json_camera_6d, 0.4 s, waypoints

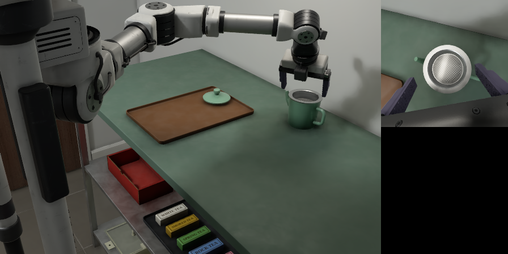R 321 -111 1216, 19 58 79, 89 23 -39, 105. Base. Camera 628, 1 -87 -50
{"arm": {"position": [0.321, -0.111, 1.216], "rotation": [0.411, -0.777, 0.477, 0.892, 0.234, -0.387], "gripper": 0.105}, "base": [0.000, 0.000, 0.000]}

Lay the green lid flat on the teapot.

{"arm": {"position": [0.250, -0.144, 1.236], "rotation": [0.414, -0.777, 0.474, 0.889, 0.235, -0.392], "gripper": 0.067}, "base": [0.000, 0.000, 0.000]}
